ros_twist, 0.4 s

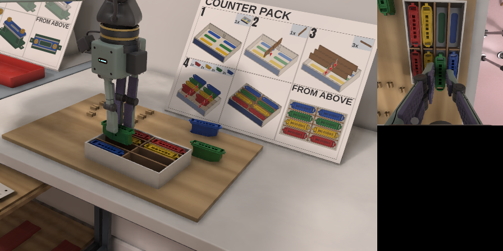R 623 -100 906, 1 0 -100, -100 8 -1, 19. Camera 44 -477 1236, 83 34 -43, 42 -90 10

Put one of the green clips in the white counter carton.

twist: {linear: {x: -0.001, y: -0.001, z: -0.007}, angular: {x: 0.00, y: 0.01, z: -0.03}}
gripper: {position: 0.000}
